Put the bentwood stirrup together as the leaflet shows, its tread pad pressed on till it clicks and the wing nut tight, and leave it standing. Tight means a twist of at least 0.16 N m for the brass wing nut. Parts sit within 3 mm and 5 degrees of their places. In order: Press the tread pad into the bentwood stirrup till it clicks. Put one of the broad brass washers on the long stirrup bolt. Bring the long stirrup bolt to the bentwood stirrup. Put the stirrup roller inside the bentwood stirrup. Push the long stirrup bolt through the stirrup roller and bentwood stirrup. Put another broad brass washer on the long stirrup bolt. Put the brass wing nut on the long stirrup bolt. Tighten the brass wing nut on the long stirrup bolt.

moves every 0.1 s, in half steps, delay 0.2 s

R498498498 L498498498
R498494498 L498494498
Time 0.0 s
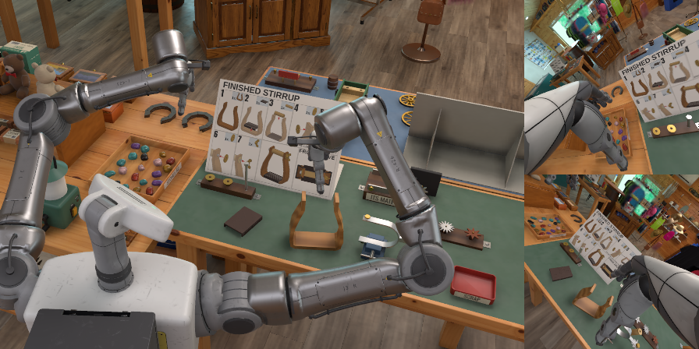C539 R542715518500600500501500600104t509490633i525612635m507613635r489613631e590716446 L457711591500600500499500400104t509510633i525388635m506387635r489387631e379694534

R496482498e500484500 L496482496e504486500
R496466496e500468500 L496466496e502470500
R496452496e500454500 L496452496e504458500
R498442496e498446500 L496444498e508452499
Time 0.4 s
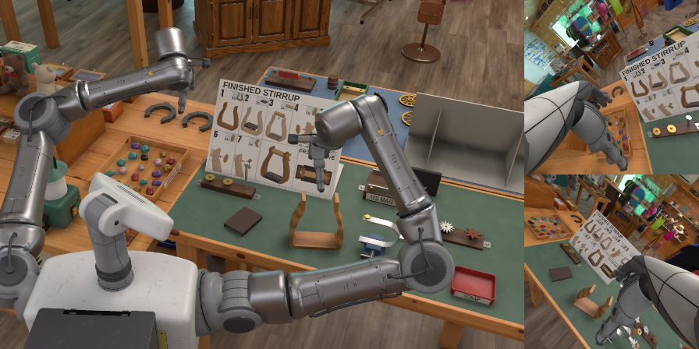C539 R541711519500600500501500600104t509490633i525612635m507613635r489613631e590713446 L457708591500600500499500400104t509510633i525388635m506387635r489387631e379691534

R498446498e498448500 L498446498e508454499
R498454498e500456500 L498454498e506458501
R498456498e500458500 L498456498e504460502
R498454498e500454500 L496454498e504458502
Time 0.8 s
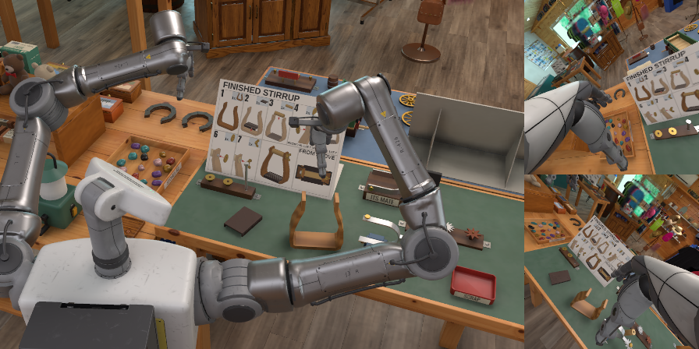C539 R541701518500600500501500600104t509490633i525612635m507613635r489613631e590703446 L457698591500600500499500400104t509510633i525388635m506387635r489387631e379681533

R496452498e500454500 L496452498e504456500
R496452498e500456500 L496454498e504456500
R496454498e500458500 L496454498e504458500
R498464498e502464500 L498464496e502464502
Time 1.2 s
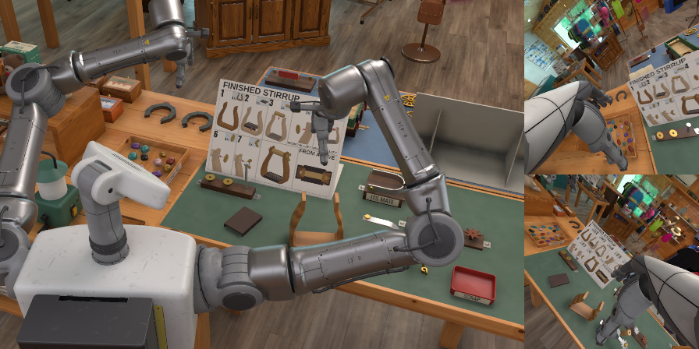C539 R541691519500600500501500600104t509490633i525612635m507613635r489613631e590693446 L457688591500600500499500400104t509510633i525388635m506387635r489387631e379671533

R498478498e504478500 L498478496e500476504
hold
hold
hold
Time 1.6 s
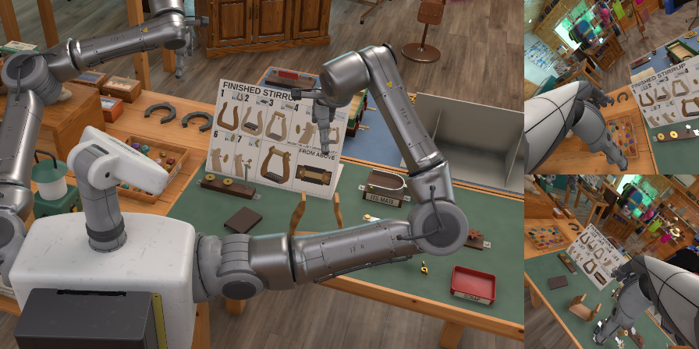C539 R542687519500600500501500600104t509490633i525612635m507613635r489613631e590688446 L457683591500600500499500400104t509510633i525388635m507387635r489387631e379666534

hold
hold
B499498496
B495493483
B490486465
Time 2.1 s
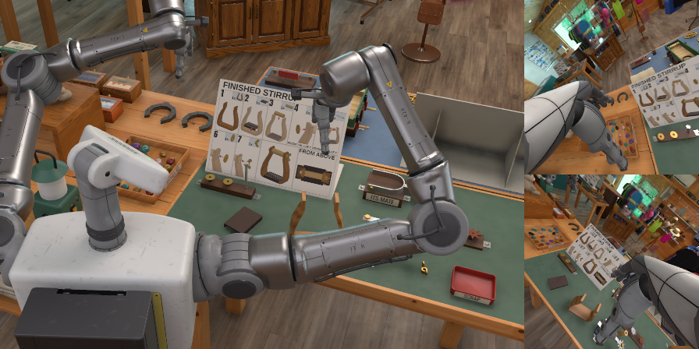C539 R542687519500600500501500600104t509490633i525612635m507613635r489613631e591688445 L457684591500600500499500400104t509510633i525388635m506387635r489387631e379666534

B485479449
B481474438
B479471432
B479472433
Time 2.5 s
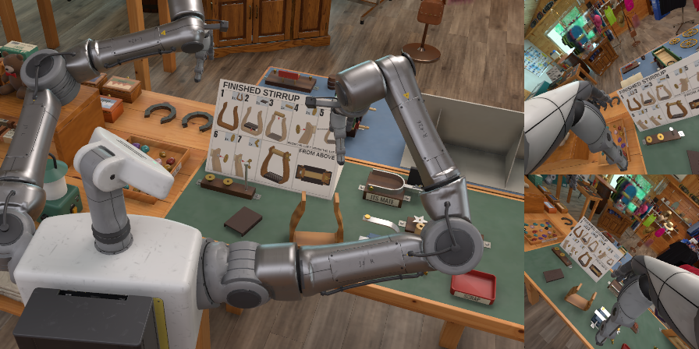C539 R557686502500600500512500599104t509490633i525612635m507613635r489613631e600689419 L481684583500600499487499401104t509510633i525388635m506387635r489387631e402666535

B482475440
B486481453
R488496505 B491487469
hold
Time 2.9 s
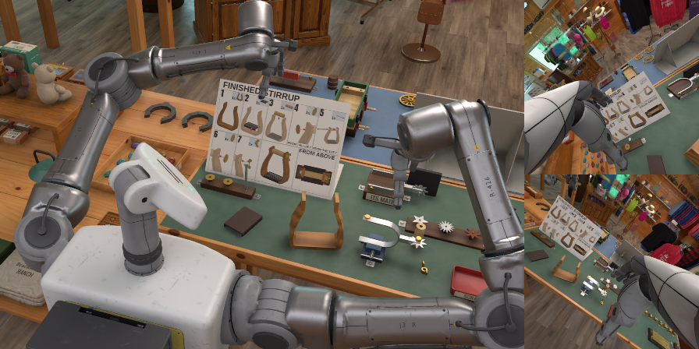C539 R581687469499600500530500595104t509490633i525612635m507613635r489613631e606688384 L521683563499600500470500405104t509510633i525388635m507387635r489387631e431666532

L494500505
hold
hold
hold
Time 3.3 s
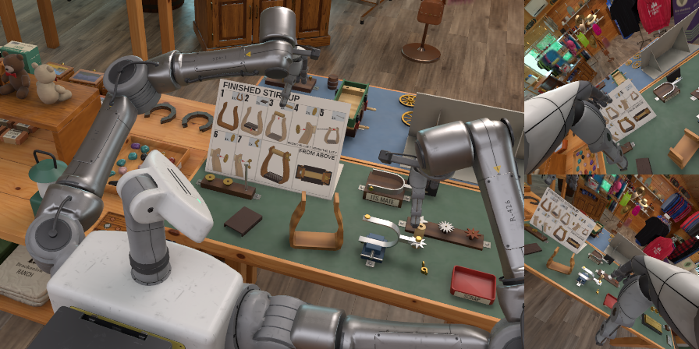C539 R584687464500600500534500594104t509490633i525612635m507613635r489613631e607687379 L527684560500600500467499406104t509510633i525388635m506387635r489387631e435666531

L501496492
R498498498
R498500504
R501502510502502502500
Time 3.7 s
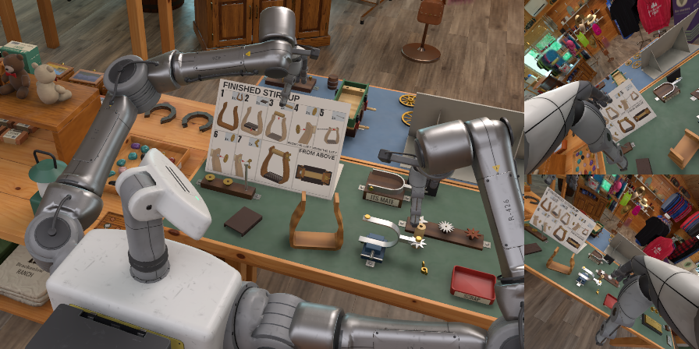C539 R585687463500600500534500594104t509490633i525612635m507613635r489613631e607688379 L528683559500600500466500406104t509510633i525388635m506387635r489387631e435666531

R509504513502502504500e507514511
R517508517504504504500e510520519
R520510526503504506500e512522523
R519512534503504506500e512520527
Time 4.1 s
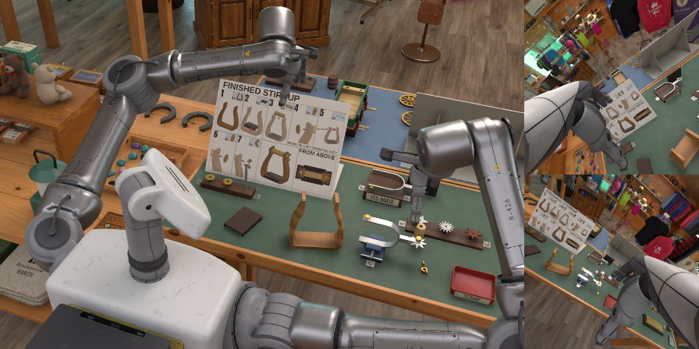C539 R586687466498600501534500594104t509490633i525612635m507613635r489613631e608690381 L527684560500600500467500406104t509510633i525388635m506387635r489387631e435666531

R517514542503502506500e513522535
R516516550503502506500e513520539
R511516555e514520547
R509516561502500504500e513518555
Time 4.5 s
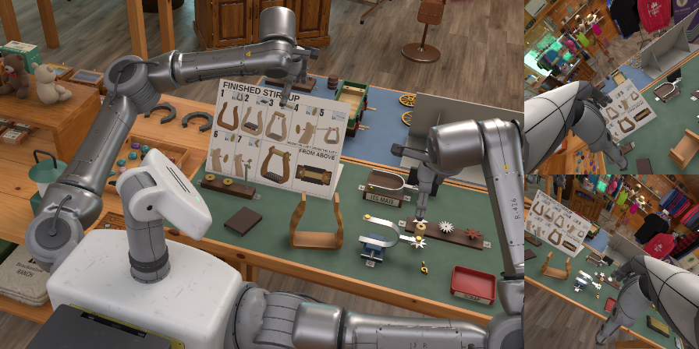C539 R590691474493600503537500593104t509490633i525612635m507613635r489613631e610694387 L528684560500600500466500406104t509510633i525388635m506387635r489387631e435666531

R502516566e511512561
R496514570e508508567
R488510571500498498500e505496565
R484506571500498496500e501488564
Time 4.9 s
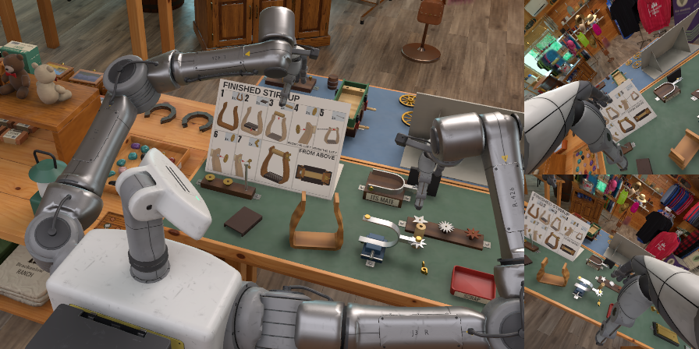C539 R592694487490599503537501593104t509490633i525612635m507613635r489613631e613696400 L528684560500600500466500406104t509510633i525388635m506387635r489387631e435666531

R482504567501498494500e499486560
R481502561501498494500e497486556
R480498552499498492500e494478552
R480496545499498490500e492478546
